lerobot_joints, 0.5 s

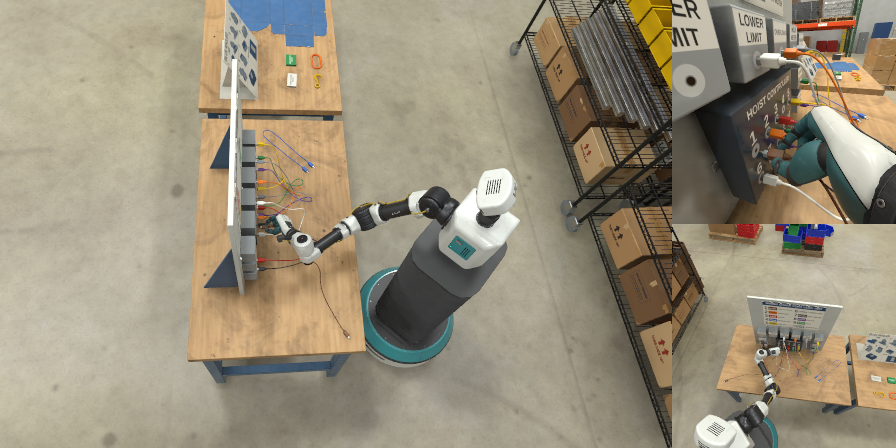R joints 16 38 73 -29 -90 135, 405 -680 158, 33 -62 -71, -70 -67 26, 3, tips 15 32 124, 16 57 126, 7 45 63, -10 43 56, -22 41 51. Torso joints 359. Base. Camera 1050 -48 1968, -42 -21 -88, -63 76 12
{"j1.pos": 16.4, "j2.pos": 37.7, "j3.pos": 73.1, "j4.pos": -29.5, "j5.pos": -90.2, "j6.pos": 134.6, "grip.pos": 3, "thumb_x.pos": 14.6, "thumb_y.pos": 32.5, "thumb_z.pos": 123.8, "index_x.pos": 15.9, "index_y.pos": 57.0, "index_z.pos": 125.8, "middle_x.pos": 6.6, "middle_y.pos": 44.5, "middle_z.pos": 62.6, "ring_x.pos": -10.3, "ring_y.pos": 43.1, "ring_z.pos": 56.1, "little_x.pos": -21.8, "little_y.pos": 41.4, "little_z.pos": 50.8, "t1.pos": 359.5, "forward.pos": 0.0, "left.pos": 0.0, "turn_left.pos": 0.0}

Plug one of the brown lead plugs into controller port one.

{"j1.pos": 19.0, "j2.pos": 37.1, "j3.pos": 69.6, "j4.pos": -30.5, "j5.pos": -88.4, "j6.pos": 134.1, "grip.pos": 0, "thumb_x.pos": 15.7, "thumb_y.pos": 46.3, "thumb_z.pos": 119.2, "index_x.pos": 18.5, "index_y.pos": 42.0, "index_z.pos": 120.0, "middle_x.pos": 6.6, "middle_y.pos": 44.6, "middle_z.pos": 63.0, "ring_x.pos": -10.4, "ring_y.pos": 43.3, "ring_z.pos": 56.0, "little_x.pos": -21.3, "little_y.pos": 41.2, "little_z.pos": 51.0, "t1.pos": 359.5, "forward.pos": 0.0, "left.pos": -0.1, "turn_left.pos": 0.0}
